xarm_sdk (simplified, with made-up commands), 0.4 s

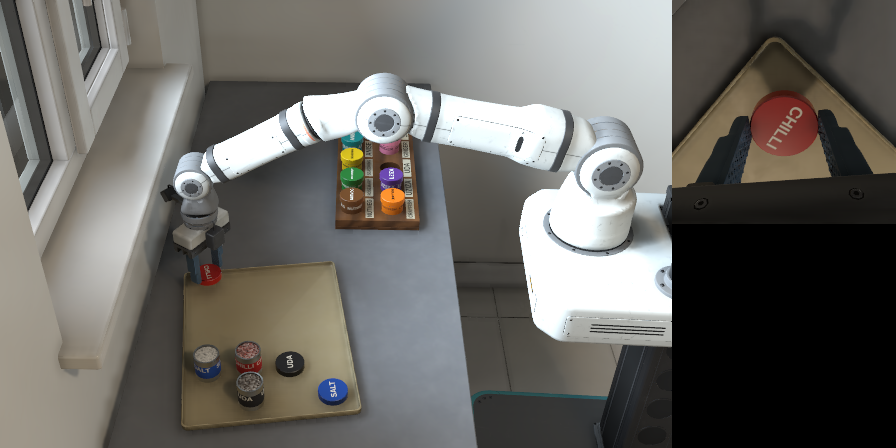R 790 24 56, -1 0 -100, -52 -85 0, 51. Base. Camera 449 1318 1196, 5 -79 -62, -100 -7 0
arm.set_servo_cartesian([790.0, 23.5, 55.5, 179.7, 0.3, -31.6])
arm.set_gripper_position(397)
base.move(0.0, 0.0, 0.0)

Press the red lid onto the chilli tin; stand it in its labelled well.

arm.set_servo_cartesian([758.8, 82.2, 95.6, 179.7, 0.2, -31.6])
arm.set_gripper_position(321)
base.move(0.1, 0.0, 0.0)
